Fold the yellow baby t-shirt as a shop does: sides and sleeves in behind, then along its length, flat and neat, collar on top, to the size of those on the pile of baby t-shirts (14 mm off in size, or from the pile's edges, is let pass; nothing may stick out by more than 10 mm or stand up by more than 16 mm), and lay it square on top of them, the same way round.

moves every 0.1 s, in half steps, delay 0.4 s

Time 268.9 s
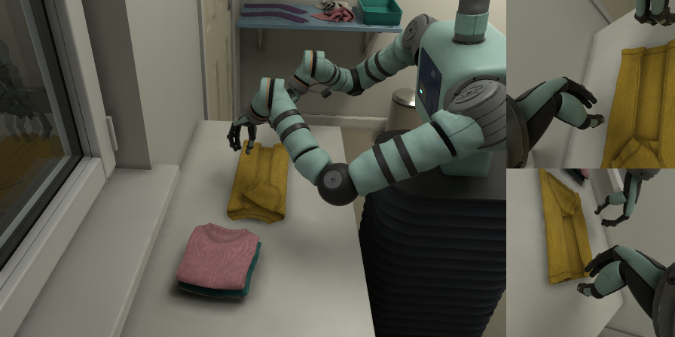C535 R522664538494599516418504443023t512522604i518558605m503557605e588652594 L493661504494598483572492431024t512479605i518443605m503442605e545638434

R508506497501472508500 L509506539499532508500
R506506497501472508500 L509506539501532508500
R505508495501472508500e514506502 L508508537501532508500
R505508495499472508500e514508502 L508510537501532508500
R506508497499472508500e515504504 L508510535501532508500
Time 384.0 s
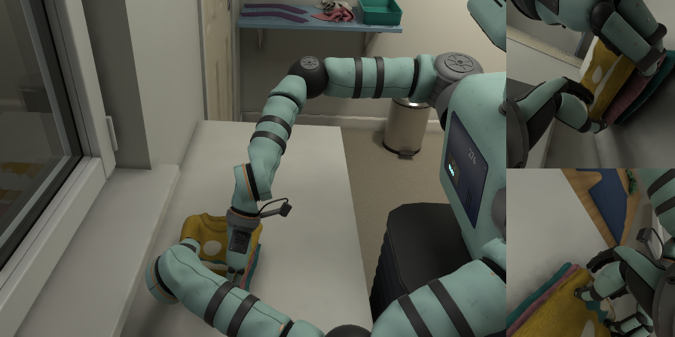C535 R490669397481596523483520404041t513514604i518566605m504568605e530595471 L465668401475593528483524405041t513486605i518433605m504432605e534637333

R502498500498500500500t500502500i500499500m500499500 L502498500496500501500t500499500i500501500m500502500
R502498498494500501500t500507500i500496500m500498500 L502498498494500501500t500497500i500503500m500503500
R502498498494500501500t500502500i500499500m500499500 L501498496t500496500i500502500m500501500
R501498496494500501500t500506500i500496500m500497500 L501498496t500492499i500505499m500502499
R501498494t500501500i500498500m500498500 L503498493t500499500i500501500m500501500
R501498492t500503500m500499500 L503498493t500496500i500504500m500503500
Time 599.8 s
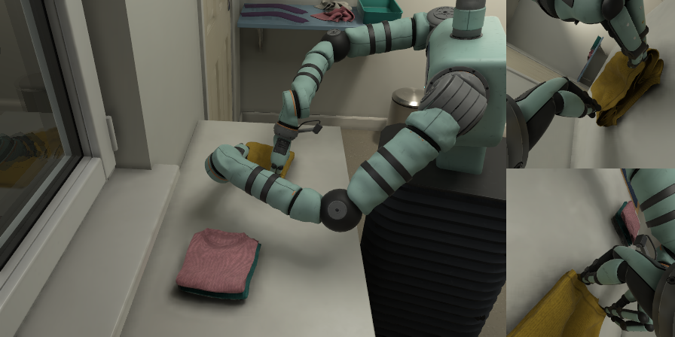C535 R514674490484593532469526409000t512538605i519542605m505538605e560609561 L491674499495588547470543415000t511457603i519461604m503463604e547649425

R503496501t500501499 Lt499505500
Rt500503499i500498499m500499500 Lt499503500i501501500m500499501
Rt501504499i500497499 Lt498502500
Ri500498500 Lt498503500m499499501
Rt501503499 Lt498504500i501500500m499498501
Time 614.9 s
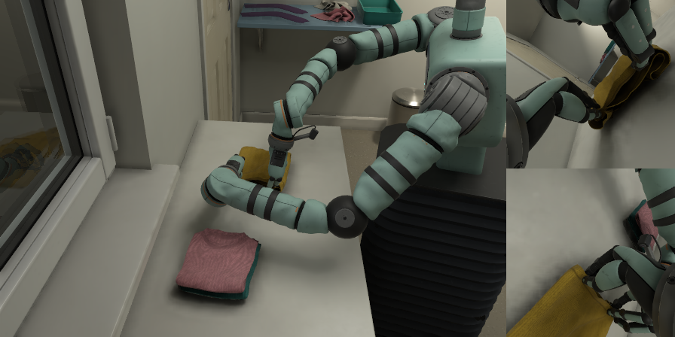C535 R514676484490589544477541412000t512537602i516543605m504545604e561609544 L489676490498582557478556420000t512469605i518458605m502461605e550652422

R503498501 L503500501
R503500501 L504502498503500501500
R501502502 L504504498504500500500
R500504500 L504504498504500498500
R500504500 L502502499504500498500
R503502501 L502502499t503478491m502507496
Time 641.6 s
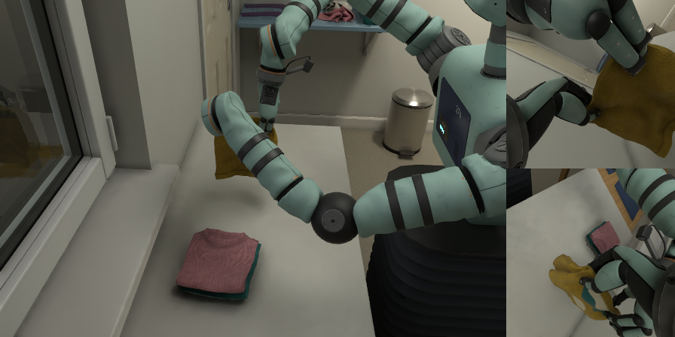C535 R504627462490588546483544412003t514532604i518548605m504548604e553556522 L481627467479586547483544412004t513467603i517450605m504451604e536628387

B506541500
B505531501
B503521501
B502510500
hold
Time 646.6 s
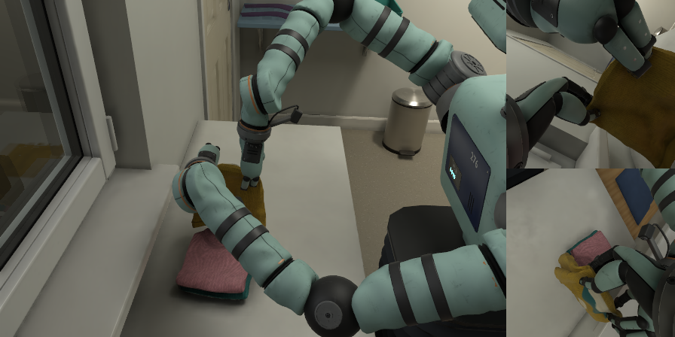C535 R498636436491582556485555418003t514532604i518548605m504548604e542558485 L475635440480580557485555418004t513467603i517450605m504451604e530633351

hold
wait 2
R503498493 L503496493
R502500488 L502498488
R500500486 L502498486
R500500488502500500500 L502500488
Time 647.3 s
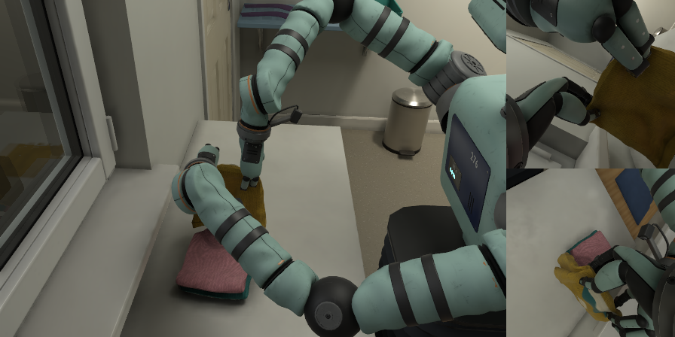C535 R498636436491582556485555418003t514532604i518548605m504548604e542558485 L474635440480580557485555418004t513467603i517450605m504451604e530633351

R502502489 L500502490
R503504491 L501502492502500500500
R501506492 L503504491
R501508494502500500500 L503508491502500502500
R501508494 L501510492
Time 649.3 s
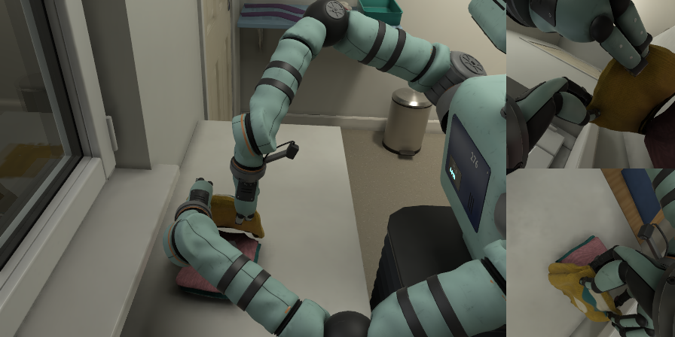C535 R495646419491576564486563424003t514532604i518548605m504548604e535565465 L472644423479573565486563424004t513467603i517450605m504451604e536643342

R499510482502500500500 L499512480504500499500
R501512482502500500500 L499514482502500500500
R499514482502500500500 L499512482502500500500
R499514482502500500500 L501512482502500500500
R499514482502500500500 L501514482502500500500
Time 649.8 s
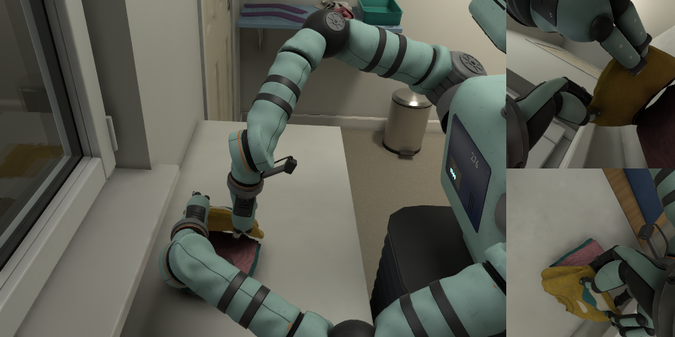C535 R494649414491574567486565425003t514532604i518548605m504548604e534568457 L471648417479572567486565426004t513467603i517450605m504451604e538645340

R499512484 L499514484502500500500
R503508491 L500508490
R504500497500500502500
R502496502
hold
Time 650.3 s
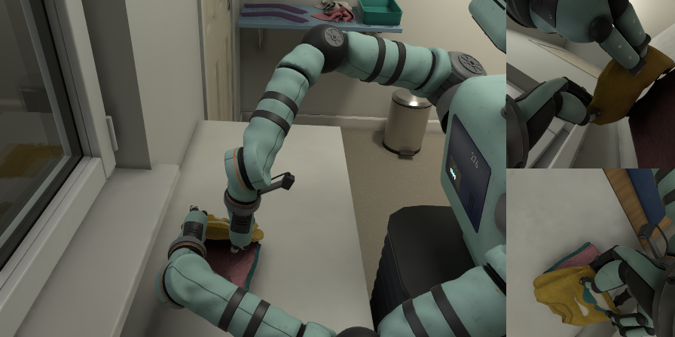C535 R493654409492573568487567427003t514532604i518548605m504548604e533573451 L470653412480570568486567427004t513467603i517450605m504451604e539646338

hold
hold
L503496504
R503498504
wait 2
R502496502
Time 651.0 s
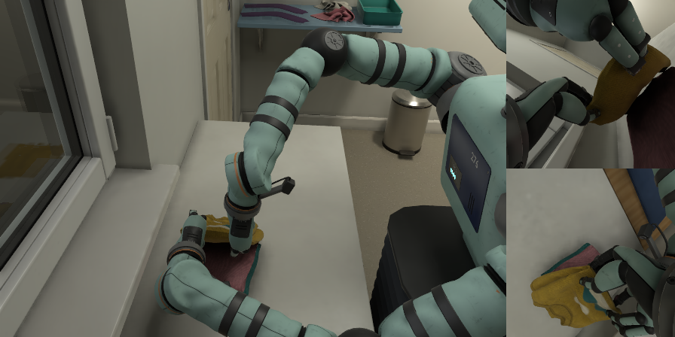C535 R493654408491573568486567427003t514532604i518548605m504548604e533573451 L470653412480570568486567427004t513467603i517450605m504451604e539646338

hold
R502498502 L502498500
R502502500502500500500 L502502500
R502504498 L502504498502500500500
R501506496 L501506496
R501508496 L501510494
R501510494502500500500 L501512494
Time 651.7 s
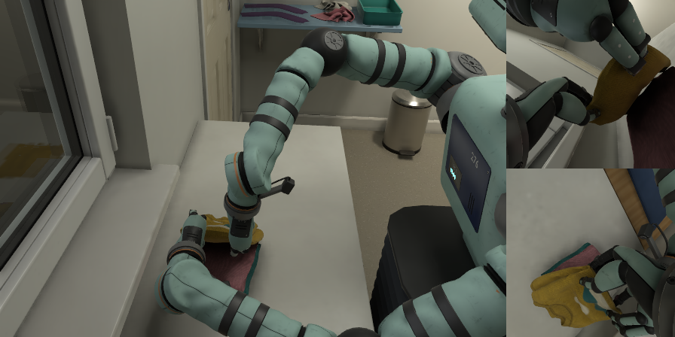C535 R493655409491572569486567427003t514532604i518548605m504548604e533574450 L470654412480570568486567427004t513467603i517450605m504451604e539646338

R501512494 L501512494502500500500
R501514492 L501512492
R501514492502500500500 L500512490
R501514492 L500514490502500500500
R500512490 L500514490
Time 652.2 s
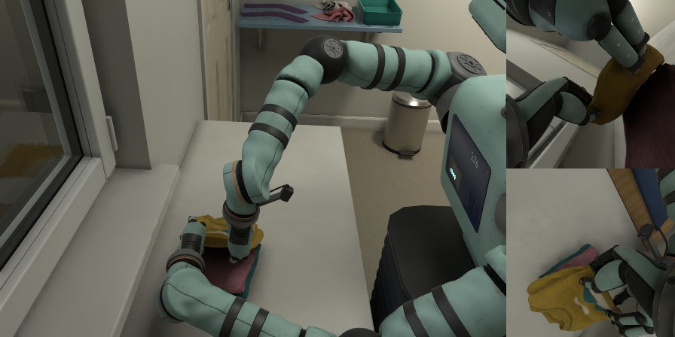C535 R493658406492571570487568428003t514532604i518548605m504548604e533577448 L469658410480569570487568428004t513467603i517450605m504451604e540647339

R500512490502500500500 L500514490502498500500
R500512490 L502512488
R500512488 L502512488
R500510486 L500510486
R500506486 L498506486
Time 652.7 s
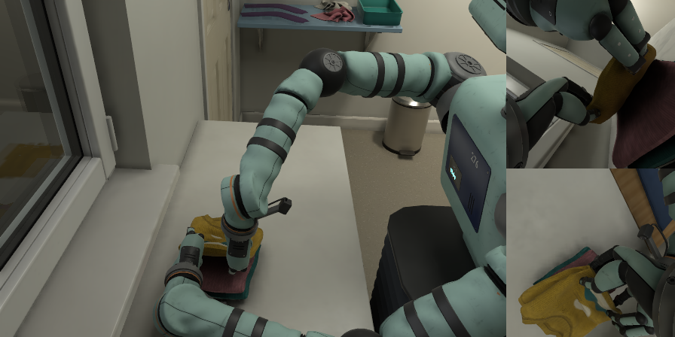C535 R492662404492570571487570429003t514532604i518548605m504548604e533582443 L468662407480568571487570429004t513467603i517450605m504451604e541648339

R500504488 L500504486
R500504490 L500502488
R500502490 L500502490
R501500492 L501500492
R501498496 L501498496
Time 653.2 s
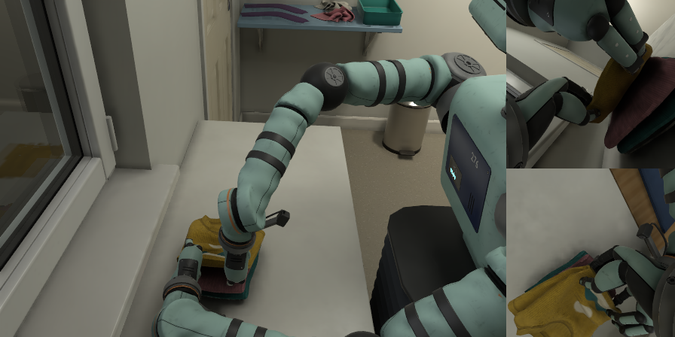C535 R491665400492570571487570430003t514532604i518548605m504548604e534587439 L468665403480568571487570429004t513467603i517450605m504451604e541648338

R502496500
L504496501
hold
hold
hold
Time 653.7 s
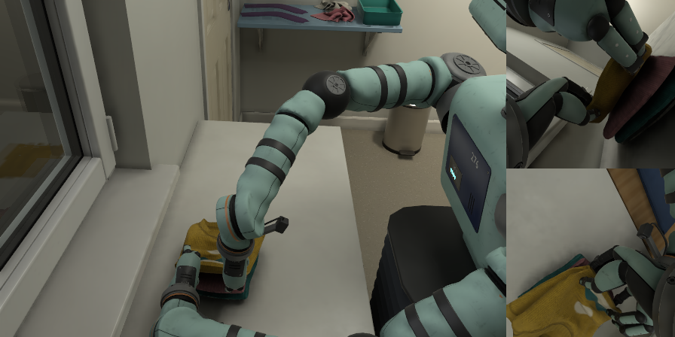C535 R491666397492570571487570430003t514532604i518548605m504548604e534589437 L467666401480568571487570429004t513467603i517450605m504451604e541648337

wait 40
R505496503m500495498 Lm500505498
R505494505t500510496i499492497m500497499 L503496504t501492497i500508497m500503499
R503494504t499499499i499501499m500503500 Lt500503500i501500499m500497500
R500496500498500500500t498495501i500503501m500503501 L502496500498500500500t500507501i501497500m500497500
R502498498494500501500t498489501i500510501m500509501 L501496496496500501500t500512501i500491500m500492500
R501496496492500501500t499493501i500505501m500505501 L503496495494500503500t500509502i500494501m500496501
R501496496492500503500t500490500i500508500m500507500 L503496495492500503500t500509501i500492501m500493501
R503496495492500503500t500499500i500500499m500500499 L501496494490500502500t500503500i500498500m500497500
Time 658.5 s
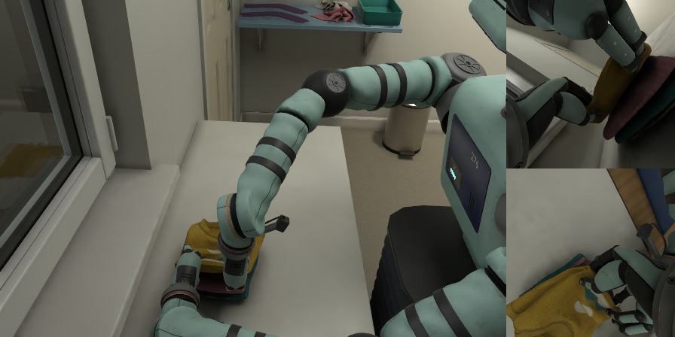C535 R491666398492570571487569429008t514530604i517550605m503551605e534588437 L467666401480568570487569429009t513470603i518449605m504449605e541648337

R501496496490500502500t500495500i500505500m500505500 L501496494490500502500t500505500i500495500m500494500
R501496496490500502500t500499500i500501500m500501500e499496504 L501496496490500502500t500500499i500500499m500499500
R501494496492500501500t500493500i500507500m500507500 L501494496490500502500t500505500i500495500m500494500
R501494496492500501500t500499500i500501500m500501500 L501492494492500501500t500502500i500498500m500498500
R501496496490500502500t500494500i500506500m500506500 L501494494492500501500t500506500i500494500m500494500
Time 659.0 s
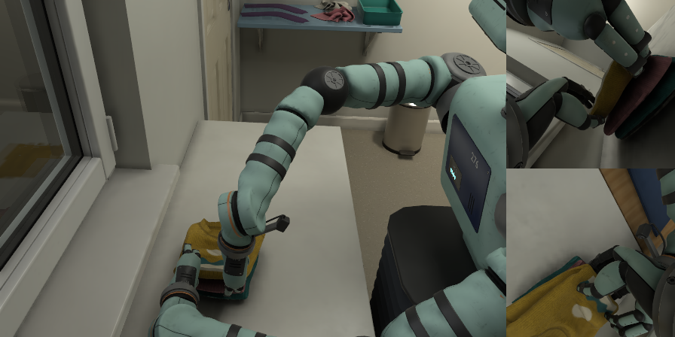C535 R491666396491575565486564424024t513521605i518558605m503558605e533587440 L467666398479573565486564424028t513481605i518441605m503441605e541647335

R502496498490500502500t500495500 L501494496492500501500
R502496500 L502496500494500501500m500497500
Rm500502500
Ri500501500
hold
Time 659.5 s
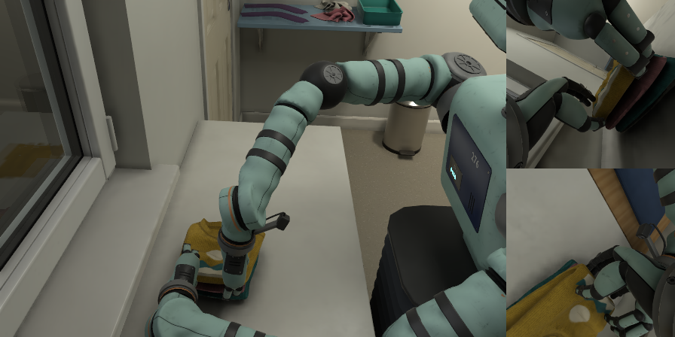C535 R490666394490580559485557419038t512514605i518565606m503565605e533585442 L466666396478578559485557419040t512486604i518435605m503434605e540646333

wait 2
R502482500498500500500 L504482499496502501500
R502470500494500501500 L502468498494502501500
R502466500492500501500 L501466496492500499500
R502468502492500503500 L502470500492500499500
R503472506490500502500 L503472504492502499500
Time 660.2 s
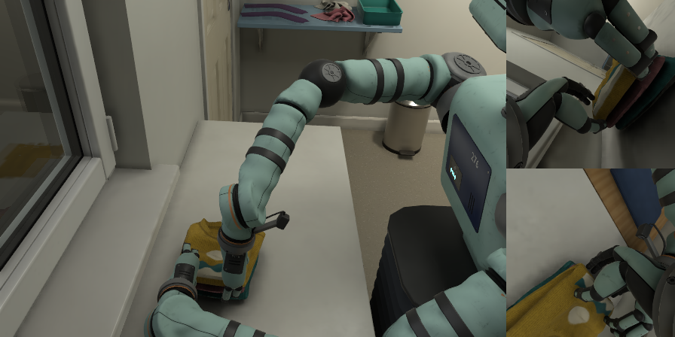C535 R490665394490581558485556419042t512512605i518566606m503566605e533585442 L466666396478578558485556419042t512488604i518433605m503433605e539645332

R502476510488500502500 L503476504490502500500
R501476518484502503500 L503480508488502500500
R502476526480502501500 L504480512488502500500
R504478534478502502500 L505482515488500500500
R505480540478504502500e499488567 L505482519488500500500
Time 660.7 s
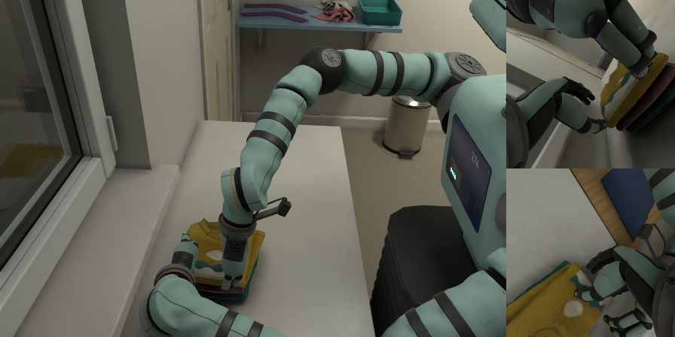C535 R490657394488586550484549414042t512512605i518566606m503567605e532579449 L466658396479583551484549414042t512488604i518433605m503433605e537641330

R505484544476504502500e504488572 L505484519486502500500
R505486544474504502500e505500576 L505488519486502498500
R503490544474504502500 L505490519486502498500
R504496546474504502500 L505494519486502500500
R502496548474506502500 L504494522488500500500
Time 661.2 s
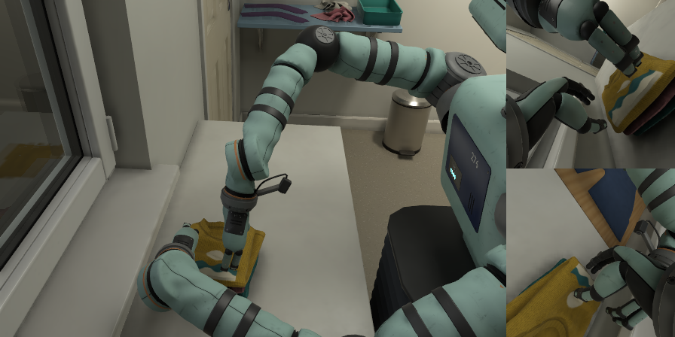C535 R490653401488593534481532407042t512512605i518566606m503567605e532573467 L467655399479588542484539410042t512488604i518433605m503433605e534637331

R498498551474508502500 L506494521488500500500
R497498553472506503500 L508494521486502500500
R497498555472506505500 L508494523486502500500
R497500555472508505500 L506494523486500500500
R495500554472510505500 L506494523488500500500
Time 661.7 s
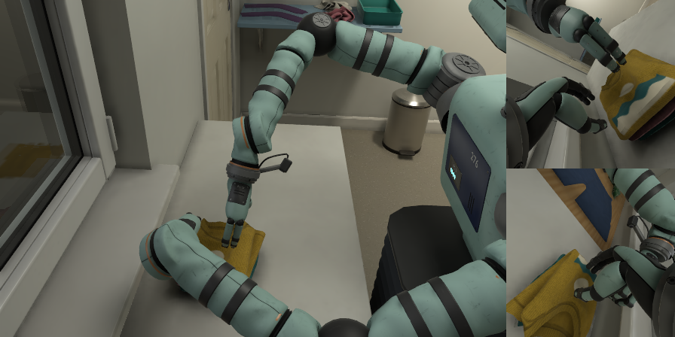C535 R490652414486599509475505403042t512512605i518566606m503567605e536577489 L467654404481594529483526405042t512488604i518433605m503433605e531632334

R494500550473508507500 L508496521488500500500
R493500546473508507500 L507496519490500500500
R495502541475508506500 L507496517492500499500
R494504537475508506500i500501500m500501500 L505496515492500499500
R493506534475508508500 L504500513492500499500
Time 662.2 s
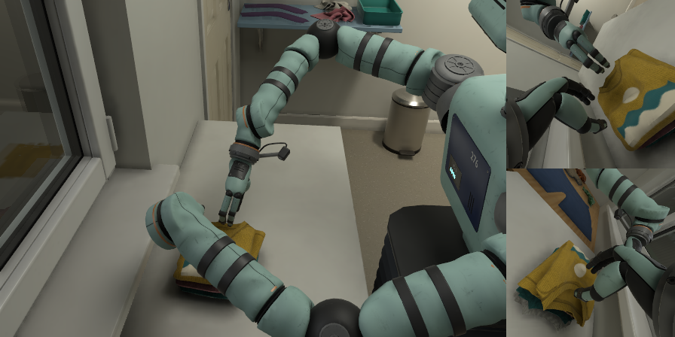C535 R488652428481597484469478408042t512512605i518566606m503567605e546589510 L469653410481597517482514403042t512488604i518433605m503433605e528628339

R491510532477508508500 L506500511494500499500
R491516530479508508500 L506500511494500499500
R490520528477508508500t500499500 L504502512494500499500
R490522528477508508500 L504504510494500499500
R490522526479508508500 L506504509494500499500
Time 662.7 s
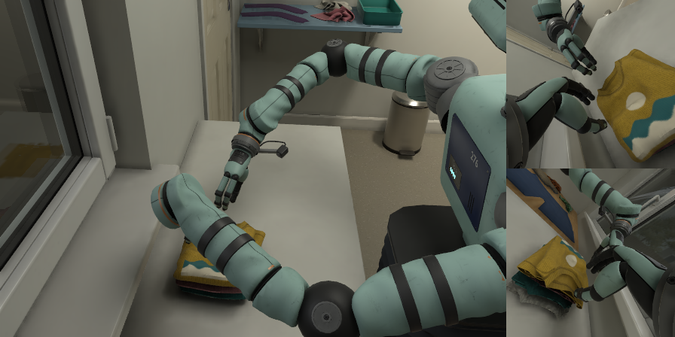C535 R485654438473589464464456418043t512512605i518567606m503567605e557608521 L470654415482598510482506402042t512488604i518433605m503433605e526625343

R489524522481508509500 L505504507
R489524520483508509500 L505504507498500500500
R494514511489506506500
R500504502
R502498498
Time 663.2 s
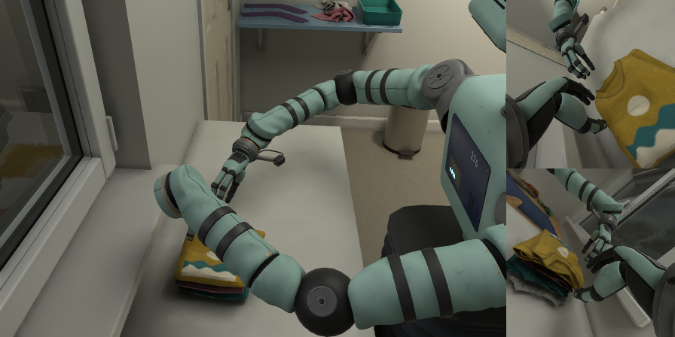C535 R481660446464578449463438431044t512511605i518567606m503567605e567630520 L470655418483598504482501402042t512488604i518433605m503433605e526624347

hold
L502498498
hold
R503496495
R503496493
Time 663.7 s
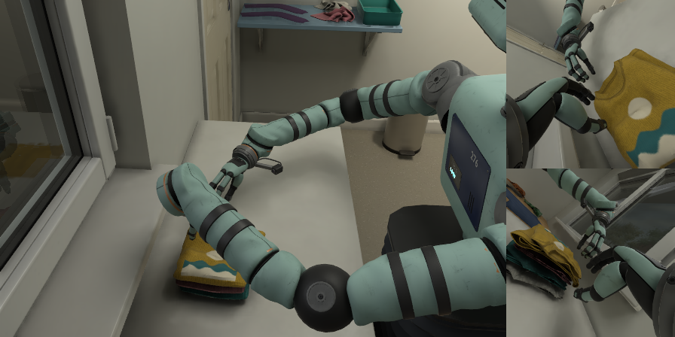C535 R480663447460574446462433436044t512511605i518567606m503567605e570636518 L470656418483598504482500402042t512488604i518433605m503433605e526624348

hold
hold
hold
R519490495498504498500 L502500498
R535482492496510499500 L502502498
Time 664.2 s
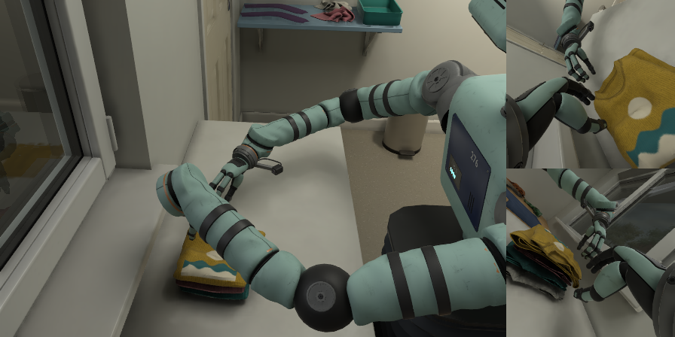C535 R480663447460574446462433436044t512511605i518567606m503567605e569636518 L470656418483598504482501402042t512488604i518433605m503433605e526624348

R541480491494512499500 L504502497
R540482487494510499500i500501500m500501500 L504504497
R536486484494510499500 L504506497
R534488482494512499500 L502506498
R532490483496514501500 L502506498
R533492478496514503500 L504506499
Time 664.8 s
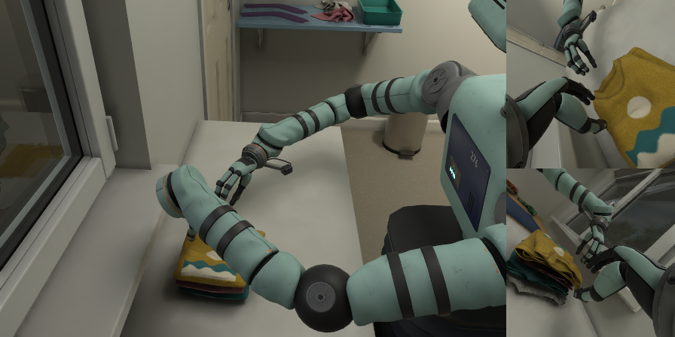C535 R487660445457573447457432441044t512511605i518567606m503567605e575633523 L470657418483598504482500402042t512488604i518433605m503433605e526624348

R532492470497514505500 L504508499
R531494466497516505500 L502508498
R528494463496516503500 L502510498
R528494459496516503500 L504512497
R523496458498516502500 L504512497
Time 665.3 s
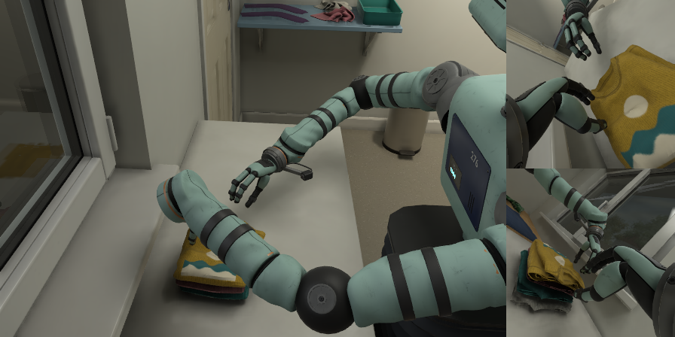C535 R496658440449570450451428451044t512511605i518568605m503568605e577628527 L470660418483598504482501402042t512488604i518433605m503433605e527626348

R517496459498514502500 L502510498
R510498464500512502500 L502510498
R503498469500510500500 L502510498
R499504472500510500500 L504510497
R499508472500508500500 L504510499
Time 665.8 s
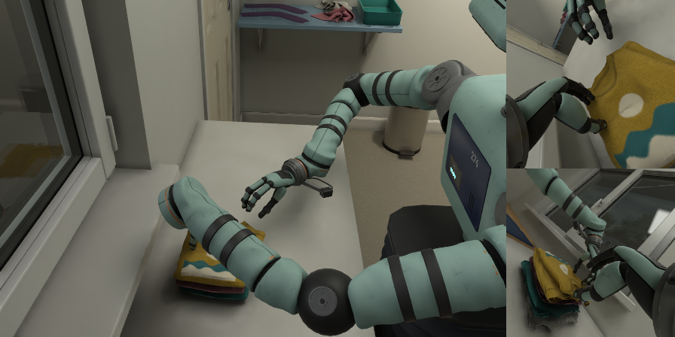C535 R502657431441567456446426460045t512511605i518568605m503568605e572629524 L470664418483598504482501402042t512488604i518433605m503433605e527627349

R500510476500506500500 L502508500
R499510480500504500500 L502506498
R498512488 L504504497
R499512494 L504502499
R499512496 L502500500
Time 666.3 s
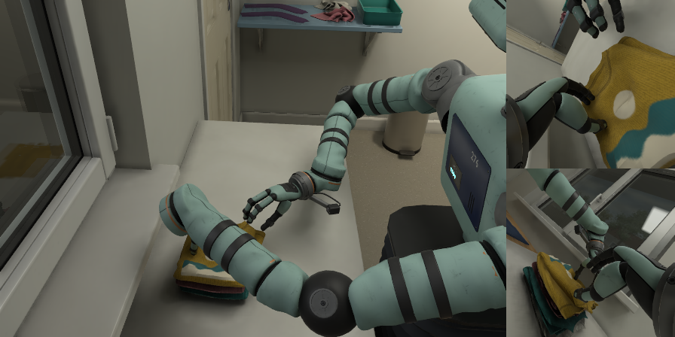C535 R502659422437567461443426465045t512511605i518568605m503568605e567635517 L470668418483598504482501402042t512488604i518433605m503433605e528629350

R498514498
R498514498500502500500
R498510498
R496506501
R494504501
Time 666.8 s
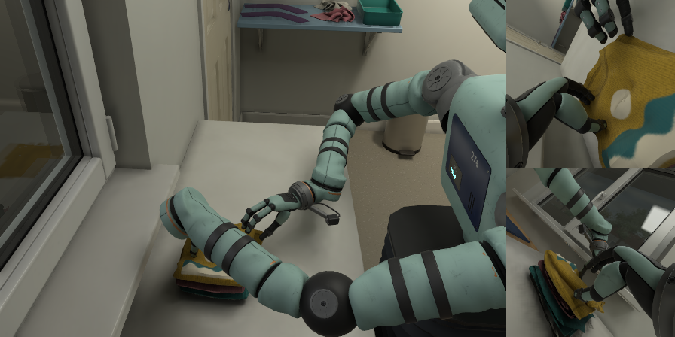C535 R501663421437567462442426466045t512511605i518568605m503568605e567639514 L470669418483598504482501402042t512488604i518434605m503433605e528629350

R492500501
R492498501
R492498501
R494496499
R498496498
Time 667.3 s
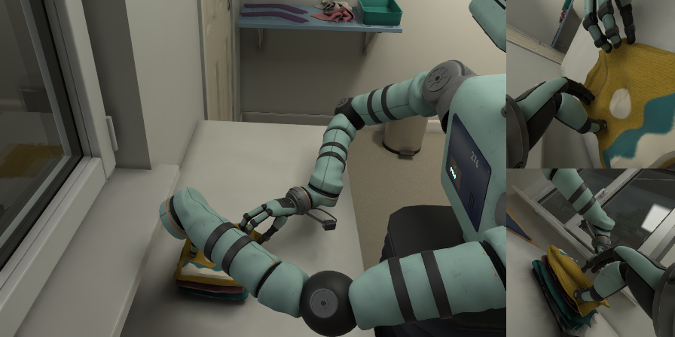C535 R500666421436567462442426466044t512511605i518568605m503568605e567640513 L470669418483598504482501402042t512488604i518434605m503433605e528629350

hold
hold
hold
L504498497
L503498495
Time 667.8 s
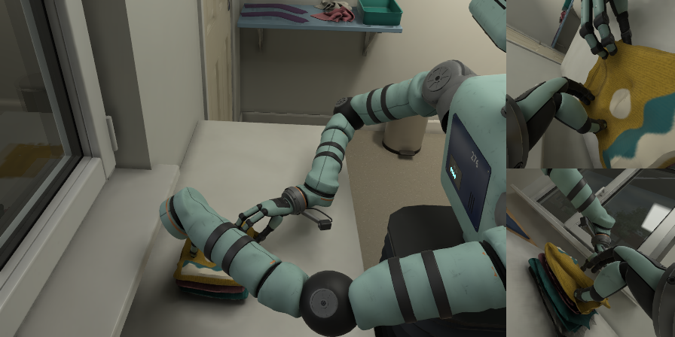C535 R498666421436567462442426466045t512511605i518568605m503568605e567639513 L470669418483598504482501402042t512488604i518434605m503433605e528629350

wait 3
R498498500
R494498501
R492498499
R492498499t500499500
R492496501
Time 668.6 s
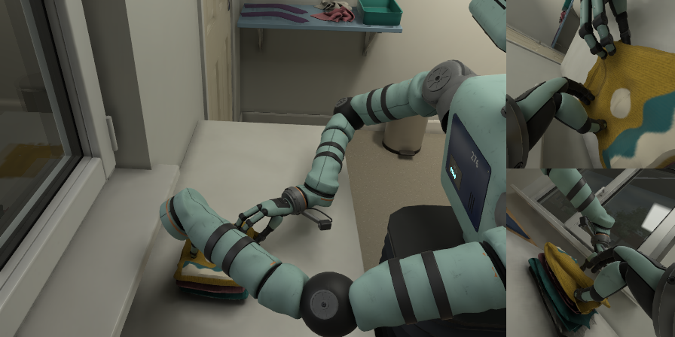C535 R497666421436567462442426466045t512511605i518568605m503568605e566639513 L470669418483598504482501402042t512488604i518433605m503433605e528629349

R494494501 Lt501501501
R496492501
R498490498
R500486498
R502484500
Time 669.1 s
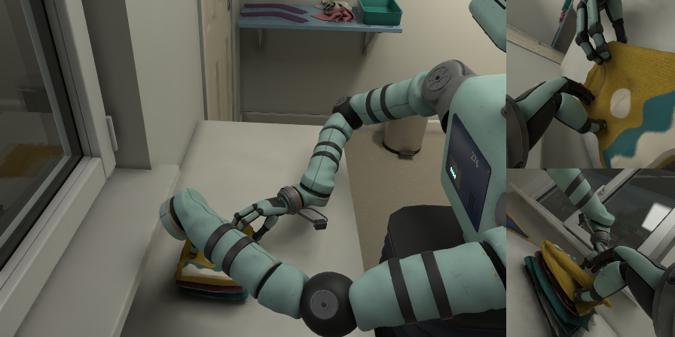C535 R495666422436567462442426466045t513510605i518568605m503568605e565639513 L470669418483598504482501402042t513488605i518433605m503433605e528629350

R504484499
R506486499 Lt500500499
R508488501
R512488502
R517490503
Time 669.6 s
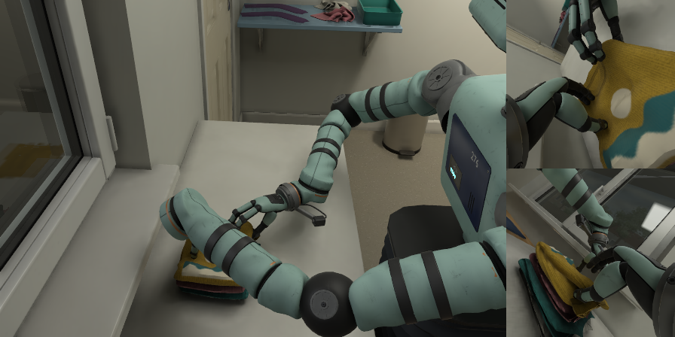C535 R495663422436567462442426466045t513510605i518568605m503568605e564637514 L470669418483598504482501402043t513488605i518433605m503433605e528629349

R521492503
R523492504e513504508
R525494506
R527492506
R528492508
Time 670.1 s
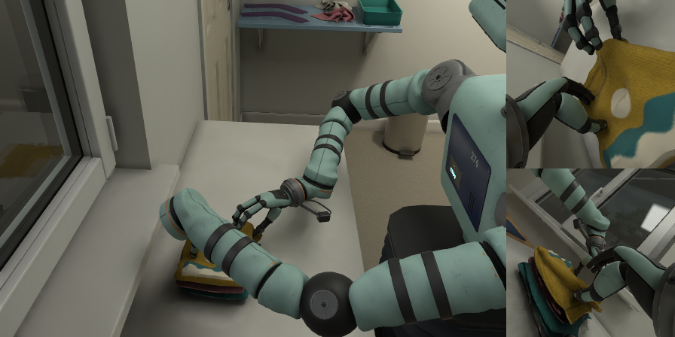C535 R498661423436567462442426466045t513510605i518568605m503568605e565635515 L470669418483598504482501402042t513488604i518433605m503433605e528629349

R528490508
R527490506
R519494503
hold
hold
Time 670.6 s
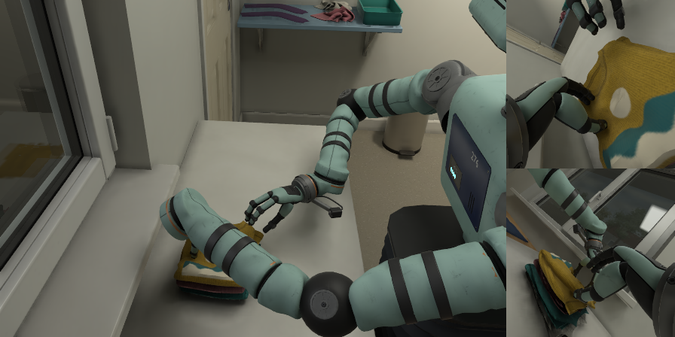C535 R505660425436567462442426466045t513510605i518568605m503568605e570635519 L470669418483598504482501402042t513488604i518433605m503433605e528629349

hold
L504488497
L504478497
L502472498
L501468496t500499500
L501466492
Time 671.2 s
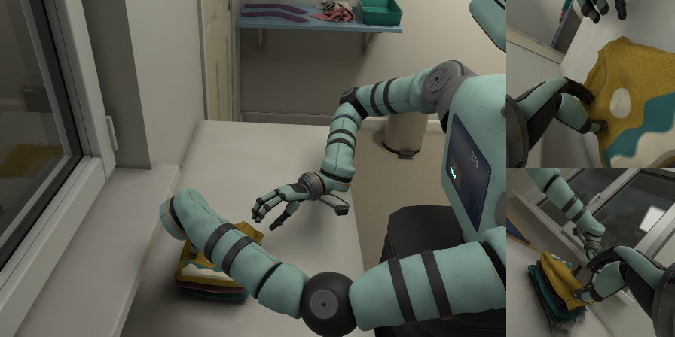C535 R507659426436567462442426466045t513510605i518568605m503568605e571635520 L470668418483598504482501402042t513488604i518433605m503433605e528629349

L502466488t500498500i500502500m500502500
L502468477t500495500i500503500
L503472467t500498500i500502500m500502500
L502480463t500497500i500502500
L502488463t500492499i500505499m500503499
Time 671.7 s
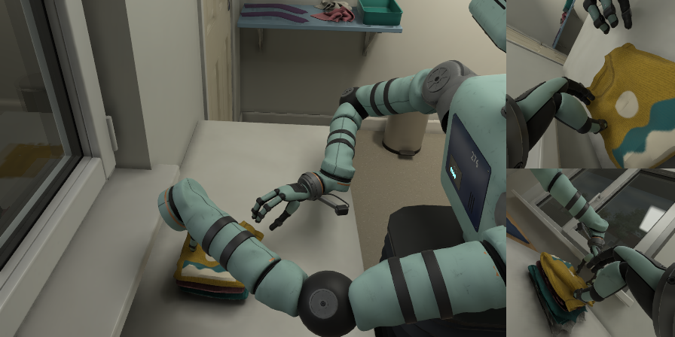C535 R507659426436567462442426466045t513510605i518568605m503568605e571635520 L470662417483598504482501402042t513488604i518433605m503433605e527626347

L505494467t499500500i500501500m500501500
L505496469t500495500i500503500m500503500
L504496473t500501501i500500501
L503496479t500497500i500502500m500501500
L502496488t500490498i500507499m500504499
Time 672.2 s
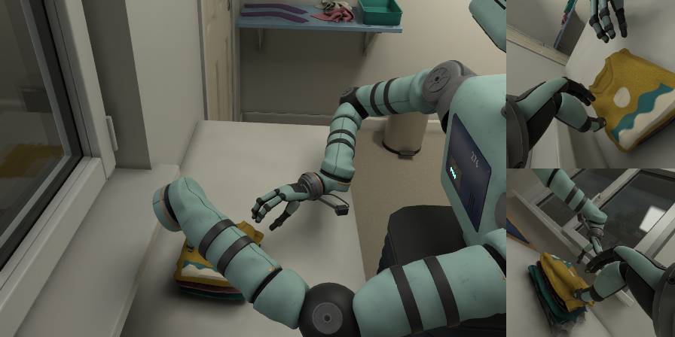C535 R507659426436567462442426466045t513510605i518568605m503568605e571635520 L470657408483598504482501402031t513481604i518439605m503437605e527626339

Lt500501500i500501500m500501500
L504498499
hold
Li500498500
Lt513496500i500491501m500495501
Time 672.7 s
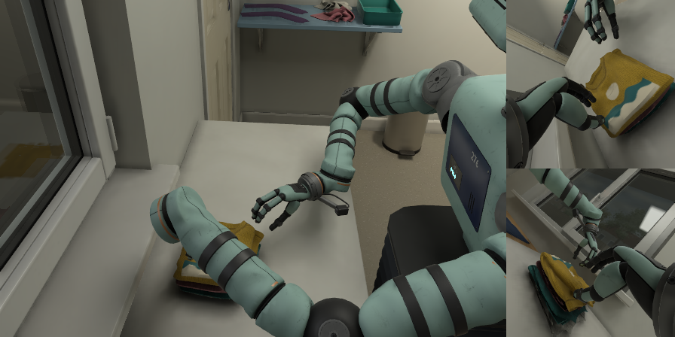C535 R507659426436567462442426466045t513510605i518568605m503568605e571635520 L470657403483598504482501402022t513476604i518443605m504440605e528627336

Lt533479494i502470497m500481503
Lt542462481i504451485m500453496
Lt531449467i504453478m500441483
Lt503448462i503469480m500454479
Lt489464472i501487489
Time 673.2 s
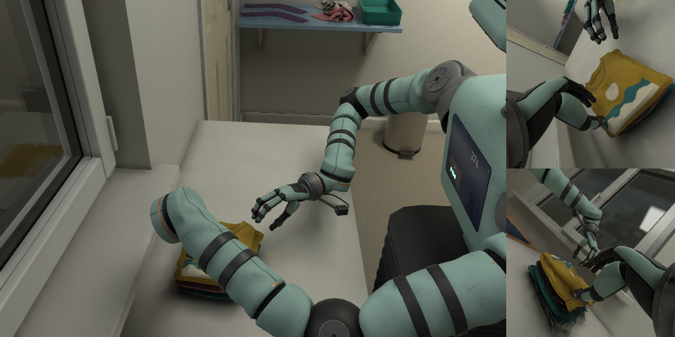C535 R507659426436567462442426466045t513510605i518568605m503568605e571635520 L471657403483598504482501402033t527476604i518429606m503433607e528627336

Lt491484487i501494494m500491491
Lt494495497
Lt497498499i500498498
Rt513506500i500509499m500504501
Rt536525494i502525495m500514501 Lt498499501
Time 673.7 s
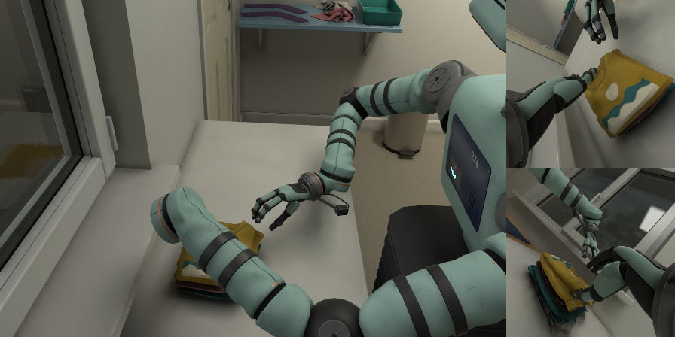C535 R507659426436567462442426466045t513510605i518568605m503568605e571635520 L471657403483598504482501402026t551416564i522382584m503374589e528627336

Rt545544481i503540486m500536497 Lt499500500
Rt532558467i504541479m500548487
Rt504556462i503524485m501540483
Rt487538473i501510492
Rt485519488i501506494m500509492
